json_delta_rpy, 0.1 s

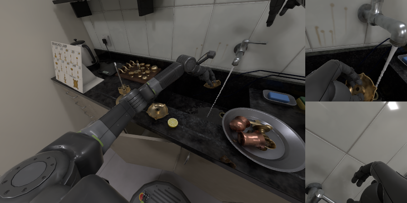R 768 -97 358, 47 -19 -86, 80 -34 50, 34, tips 15 23 124, 24 71 125, 6 72 125, -10 40 66, -22 39 59. L 716 13 75, -2 -65 -76, -100 2 1, 15, tips 14 -31 124, 24 -61 125, 6 -63 125, -10 -42 56, -22 -42 51. Base. Head 30 38. Camera 152 44 446, 57 39 -72, 49 -87 -8

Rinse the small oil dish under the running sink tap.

{"right": {"grip": 0.36}, "left": {"position": {"x": 0.0, "y": -9.4, "z": 0.7}, "grip": 0.01}}
